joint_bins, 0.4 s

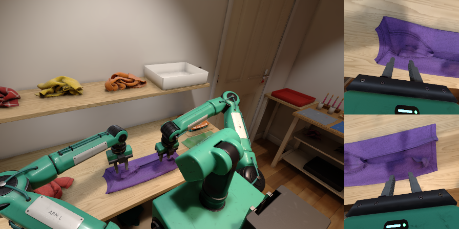R joints 123 29 -100 127 -76 81 -81, 426 -68 94, 21 -3 -98, -8 -100 1, 36. L joints 113 41 -99 116 110 -88 68, 481 146 78, -3 -1 -100, -9 -100 1, 36. Torso joints 391. Base. Camera -130 313 757, 69 -51 -51, -56 -83 7

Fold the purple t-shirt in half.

130 82 132 111 122 124 159 83 126 132 124 104 128 120 96 84 129 128 128 128
